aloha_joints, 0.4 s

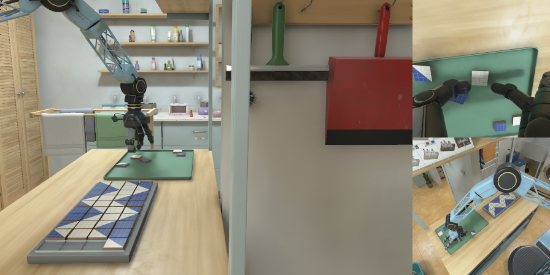R joints -36 64 19 78 -24 41 -23, 588 599 41, 0 4 -100, 5 100 4, 38, tips 0 -32 158, 30 125 157, 0 30 160, -30 125 157. Torso joints 664. Camera 1041 -839 364, -10 98 -18, 99 10 0
[-0.634, 1.110, 0.339, 1.362, -0.426, 0.714, -0.407, 0.25, 0.000, -0.032, 0.158, 0.030, 0.125, 0.157, 0.000, 0.030, 0.160, -0.030, 0.125, 0.157, 0.664]

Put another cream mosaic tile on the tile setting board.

[-0.634, 1.114, 0.337, 1.363, -0.428, 0.705, -0.407, 0.25, 0.000, -0.033, 0.158, 0.030, 0.125, 0.157, 0.000, 0.030, 0.160, -0.030, 0.125, 0.157, 0.664]
